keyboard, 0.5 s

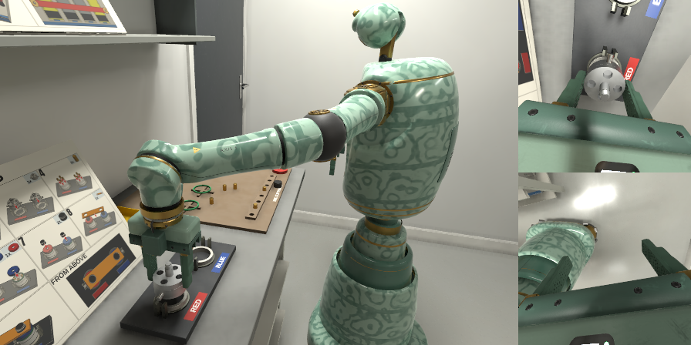R 357 564 1418, 0 100 0, 22 0 97, 110. L -149 407 473, 1 100 0, 97 -1 -25, 58. Base. Camera 1331, 1 39 92, 100 -3 0

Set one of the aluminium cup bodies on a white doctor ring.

L> f6 s1 q1 x10
